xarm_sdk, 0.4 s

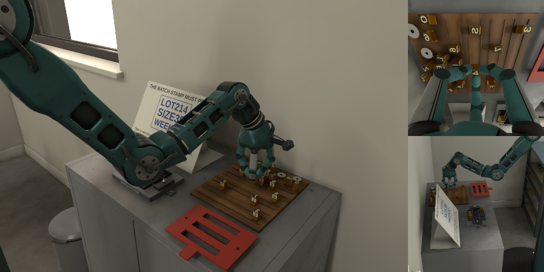R 588 7 966, 0 0 -100, -97 26 0, 13, tips 0 -17 153, 14 8 153, -10 6 151. Base. Camera 89 -520 1426, 49 76 -43, 84 -54 0
arm.set_servo_cartesian([588.0, 7.1, 965.8, 179.9, -0.1, -105.1])
arm.set_gripper_position(76)
arm.move_thumb(0.0, -17.0, 152.5)
arm.move_index(13.9, 8.0, 152.8)
arm.move_middle(-10.1, 5.8, 151.1)
base.move(0.0, 0.0, 0.0)

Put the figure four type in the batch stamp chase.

arm.set_servo_cartesian([536.7, 81.1, 982.3, 179.1, -3.1, -103.7])
arm.set_gripper_position(0)
arm.move_thumb(0.0, -12.4, 150.7)
arm.move_index(8.8, 5.1, 150.3)
arm.move_middle(-8.8, 5.0, 150.3)
base.move(-0.2, 0.0, 0.0)
